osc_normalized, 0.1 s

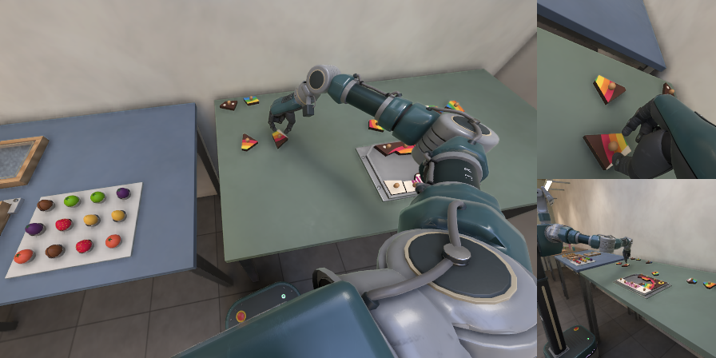R 587 -264 51, 0 0 -100, 62 78 0, 14, tips 15 27 124, 15 68 126, 6 44 74, -10 40 66, -21 39 59. Base. Head -22 58. Camera 118 -30 571, 49 -20 -85, -38 -93 0

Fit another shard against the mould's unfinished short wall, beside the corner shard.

[0.000, 0.000, 0.000, 0.000, 0.000, 0.000, 0.71, 0.000, 0.000, 0.000, 0.000, 0.000, 0.000, 0.000, 0.000, 0.000, 0.000, 0.000, 0.000, 0.000, 0.000, 0.000, 0.000, 0.000, 0.000, 0.000, 0.000]
